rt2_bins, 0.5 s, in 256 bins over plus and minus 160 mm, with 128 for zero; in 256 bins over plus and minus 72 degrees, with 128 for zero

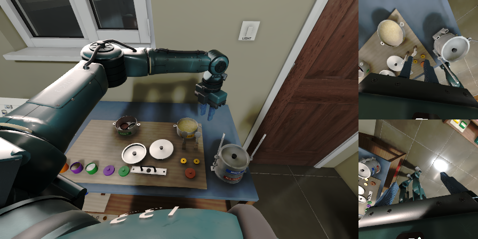R 281 -381 380, 0 1 -100, -48 -88 -1, 110. L 547 100 237, 0 0 -100, -51 -86 1, 29. Base. Head 23 43. Camera 106 32 614, 67 29 -68, 39 -92 0

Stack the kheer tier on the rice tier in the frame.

0 128 128 128 128 128 128 0 142 164 89 128 128 92 187 128 128 128 128 128
